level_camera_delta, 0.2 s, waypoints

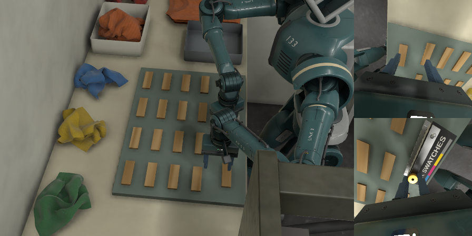R 189 1239 1146, 0 100 1, 86 -1 52, 24. L 150 1210 948, 0 100 0, -99 0 11, 64. Base. Camera 1334, 1 72 69, 100 -2 0

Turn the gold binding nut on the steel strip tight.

R499500500500500500515 L500500500 B500500500
